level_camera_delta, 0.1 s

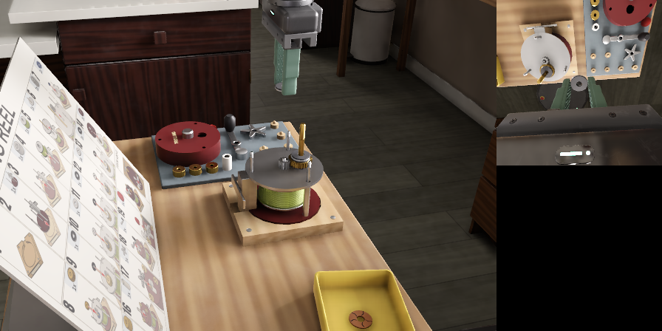R 58 333 772, -1 100 0, -25 -1 97, 27. Camera 515, 0 53 85, 100 -1 0

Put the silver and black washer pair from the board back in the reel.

R516503446500500500495
